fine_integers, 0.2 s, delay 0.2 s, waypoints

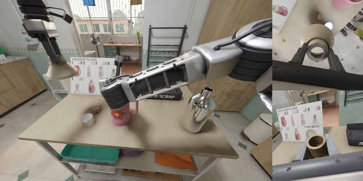R 502 144 251, 91 31 -27, 32 -95 0, 39. L 479 375 352, 0 0 -100, -88 -47 0, 53. Base. Head 6 33. Camera 129 10 443, 83 9 -55, 11 -99 0
50175,14411,25099,-23314,-3823,-17616,3862,47892,37466,35174,26894,-16172,12,5254,0,0,0,1070,5795

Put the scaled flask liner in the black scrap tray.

50166,14396,34704,-23227,-3801,-17649,2508,47820,37439,35246,26894,-16193,61,3960,-8,-1,0,1075,5790
